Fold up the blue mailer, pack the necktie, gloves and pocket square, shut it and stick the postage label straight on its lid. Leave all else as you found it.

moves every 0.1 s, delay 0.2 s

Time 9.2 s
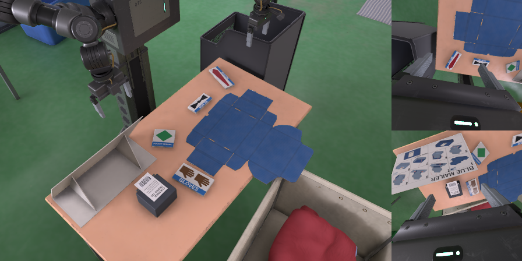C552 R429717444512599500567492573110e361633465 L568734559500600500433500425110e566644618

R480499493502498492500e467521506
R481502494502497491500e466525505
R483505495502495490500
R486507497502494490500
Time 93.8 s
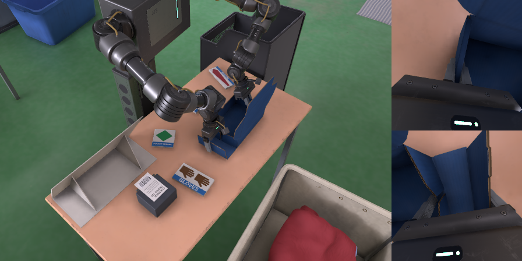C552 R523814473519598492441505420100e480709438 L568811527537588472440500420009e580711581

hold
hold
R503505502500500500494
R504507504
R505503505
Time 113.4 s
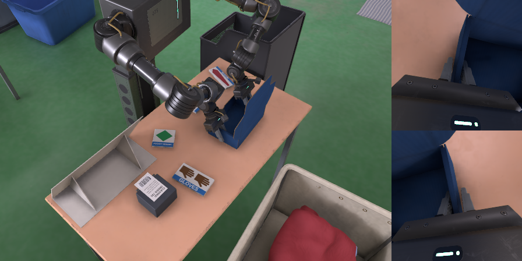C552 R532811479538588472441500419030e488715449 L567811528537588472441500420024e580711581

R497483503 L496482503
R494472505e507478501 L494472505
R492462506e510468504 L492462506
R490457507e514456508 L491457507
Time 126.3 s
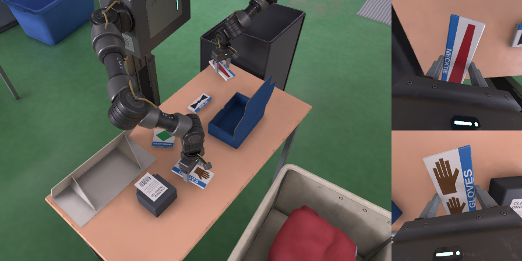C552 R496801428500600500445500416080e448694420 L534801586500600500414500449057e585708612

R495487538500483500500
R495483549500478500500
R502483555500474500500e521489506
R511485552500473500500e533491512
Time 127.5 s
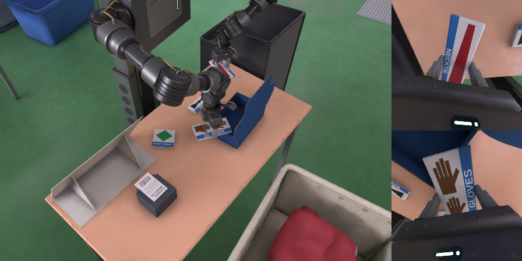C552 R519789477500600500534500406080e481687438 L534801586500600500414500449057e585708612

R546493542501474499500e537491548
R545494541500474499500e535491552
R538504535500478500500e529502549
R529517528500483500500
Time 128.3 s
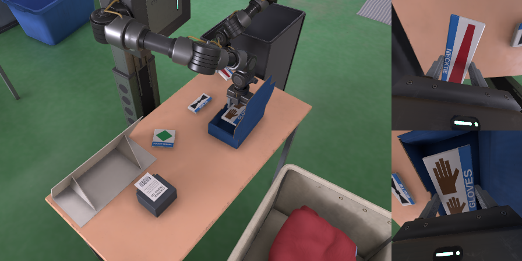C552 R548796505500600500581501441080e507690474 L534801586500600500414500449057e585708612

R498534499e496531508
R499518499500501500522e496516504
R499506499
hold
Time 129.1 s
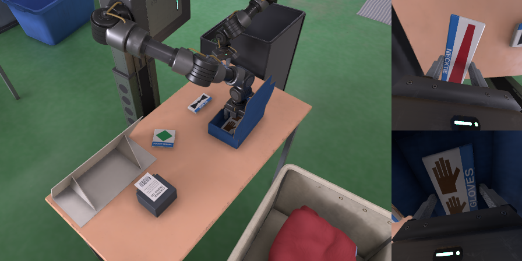C552 R548815504500600501581501441102e505708480 L534801586500600500414500449057e585708612

hold
R499498500
R500489500
R500477499
R498460499500499500500
R493449498500498500508
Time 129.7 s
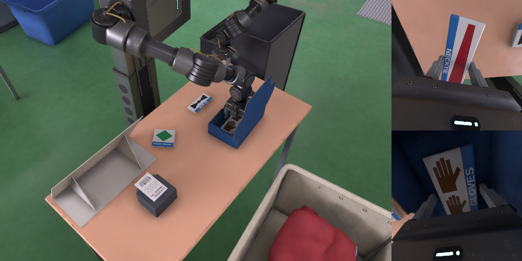C552 R548811504500600501580501441102e506705478 L534801586500600500414500449057e585708612

R481453495500497500500
R466467491500494500500
R450483487500491500500
R440494484500489500500
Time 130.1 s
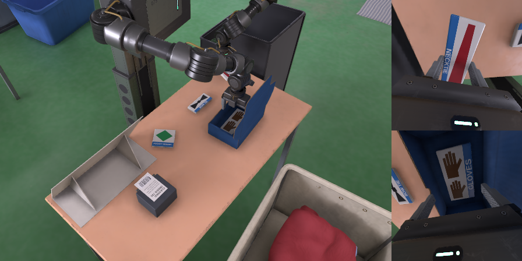C552 R540793503500600500583500445110e503691466 L534801586500600500414500449057e585708612

R434500483500488501500
R433501483500488501500
R432501484500488501500
R433501484500488501500
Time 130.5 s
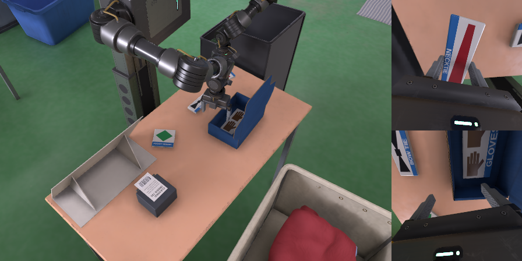C552 R515792496501600500591499459110e493689450 L534801586500600500414500449057e585708612

R433501483500488501500e472501472
R433501483500488501500e468507471
R434501484500488501500e461517469
R435503484500489501500e456522469
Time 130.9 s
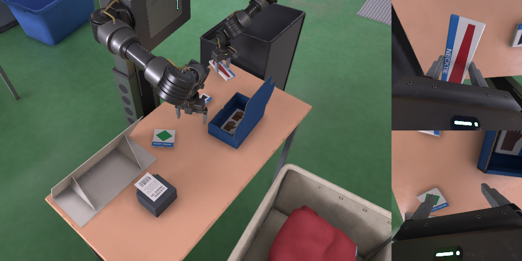C552 R488792489500600500597500475110e481690438 L534801586500600500414500449057e585708612

R442509485500490500500e455525475
R453517488500492500500e452533480
R473524494500495501500e462534488
R490525498
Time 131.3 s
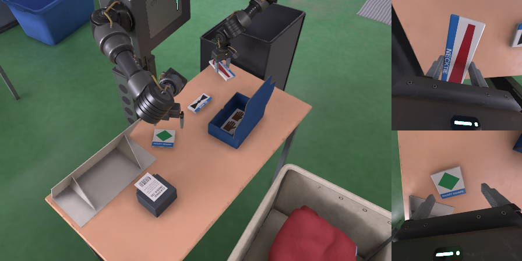C552 R466794484501600500599499488110e467697429 L534801586500600500414500449057e585708612

R499516500
R501506500
hold
hold
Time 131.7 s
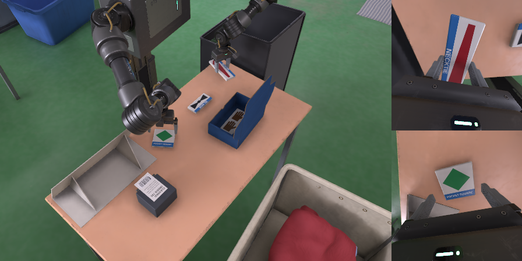C552 R462802483500600500600500491110e456708426 L534801586500600500414500449057e585708612

hold
R501510501
R501520502
R500527502
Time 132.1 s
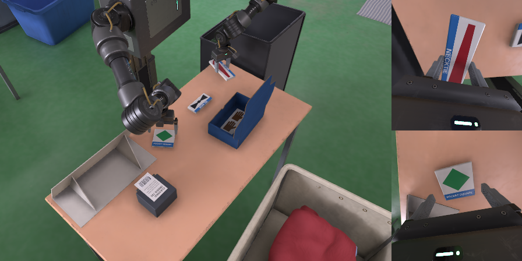C552 R462803483500600500600500491110e455709426 L534801586500600500414500449057e585708612

R500527501
R500522500
R500516500
R500508500500500499500
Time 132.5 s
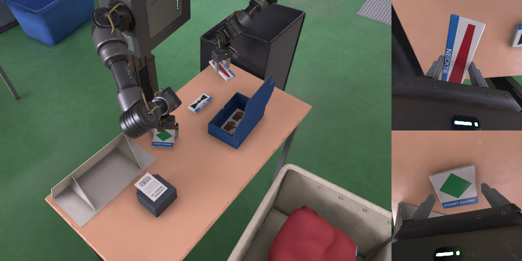C552 R462814483499600500600501491110e452717428 L534801586500600500414500449057e585708612

hold
hold
R500499501500500500486
hold
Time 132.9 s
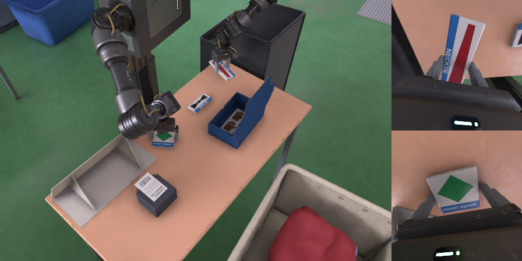C552 R462816483500600500600500491110e450719428 L534801586500600500414500449057e585708612

R500500500
hold
hold
hold
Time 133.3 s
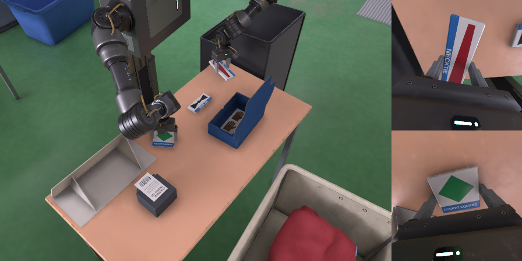C552 R462816483500600500600500491099e450719428 L534801586500600500414500449057e585708612

R500499500
R500494500
R500486500
R500475500
R500468501e515478497
R500470500e516477498
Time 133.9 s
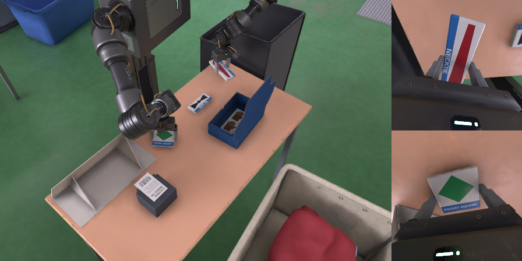C552 R462813483500600500600500491099e451717427 L534801586500600500414500449057e585708612

R500477500e513481499
R500488500e507490500
Re502497499
hold
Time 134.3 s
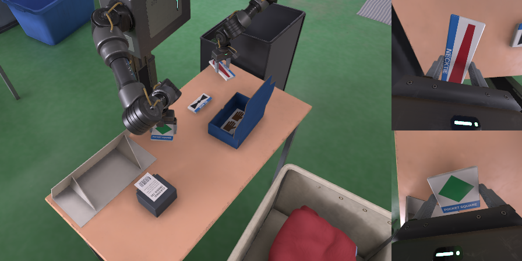C552 R462802483500600500600500491099e456709426 L534801586500600500414500449057e585708612

hold
hold
L501496490500504500500
L503492478500509500500
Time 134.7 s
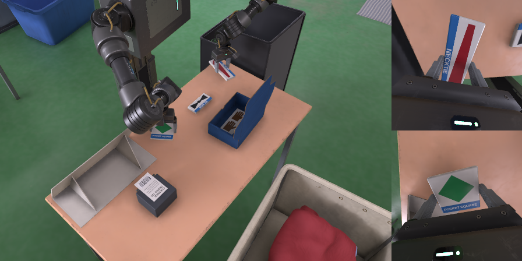C552 R462801483500600500600500491099e457708426 L534801586500600500414500449057e585708612

L506486461500516500500
L509482448500522500500
L510479440500525500500
L510479438500525500500
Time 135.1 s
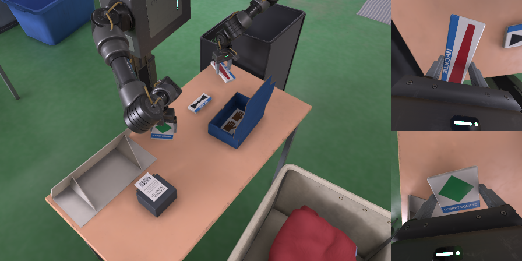C552 R462801483500600500600500491099e457708426 L536797575500600500407500464057e585702599

L510481439500525500500e492475458
L510483439499525500500e488478459
L510487437499526500500e486482460
L510491437499526500500
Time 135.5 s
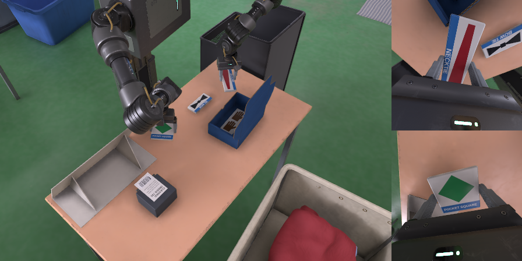C552 R462801483500600500600500491099e457708426 L540790553500600501400500494057e583695586

L510494436499526500500
L510497437499525499500
L510500439499524499500
L510506445499522499500
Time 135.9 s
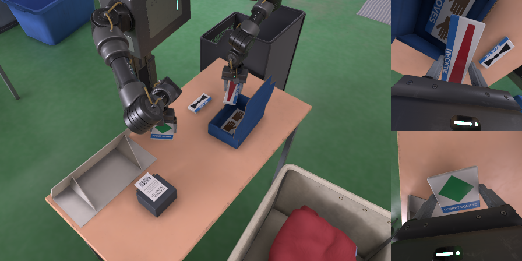C552 R462801483500600500600500491099e457708426 L544786527499600500405499531057e576689570

L507526464500515500500
L504547483500508500500
L501556497
L501552501499500499500
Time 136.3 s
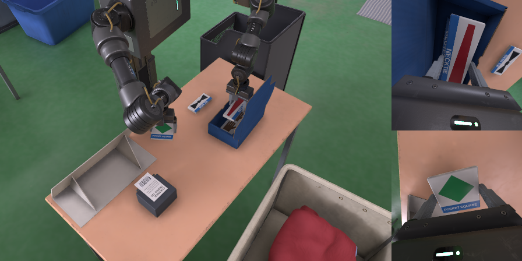C552 R462801483500600500600500491099e457708426 L547790505500600500418500557057e566690555

L500536503
L500520502500500499517
L500508501
L500503501500500500500
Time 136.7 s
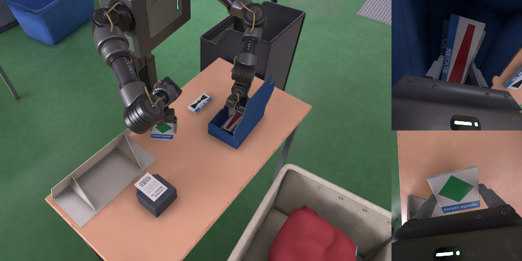C552 R462801483500600500600500491099e457708426 L548810504500600500419500559057e560704552

hold
hold
hold
L499498500
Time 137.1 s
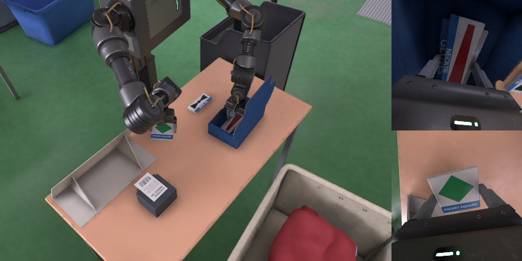C552 R462801483500600500600500491099e457708426 L548812504500600500419500559074e560706552

L499489500
L500478501
L503462503
L505452508500500500527
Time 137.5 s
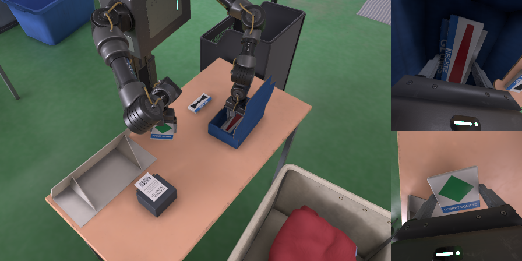C552 R462801483500600500600500491099e457708426 L547809504500600500419500559074e561703553

L512454520
L520465533
L528475545e531474541
L532481551
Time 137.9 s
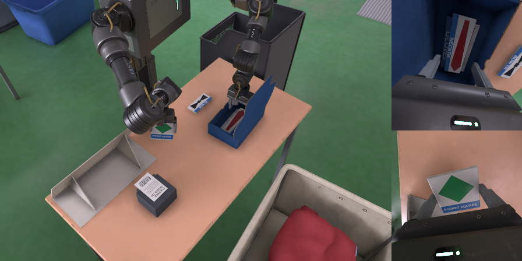C552 R462801483500600500600500491099e457708426 L551791510501600500419501559087e571689561

L534484554
L534485554
L533484553
L533484553
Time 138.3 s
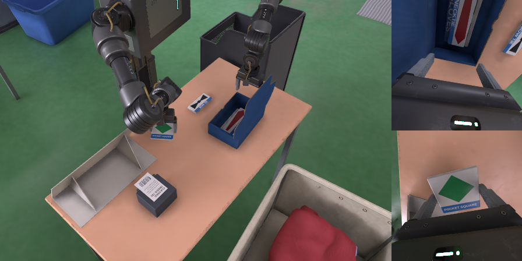C552 R462801483500600500600500491099e457708426 L564783530500600500419500559101e583681582

L533484553
L532485551
L525488540
L516492527
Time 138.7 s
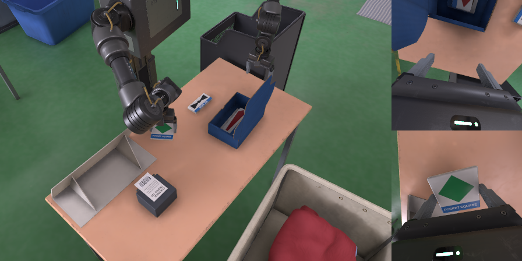C552 R462801483500600500600500491099e457708426 L577777552500600500419500559101e588675606

L508495513
L503498504
hold
hold
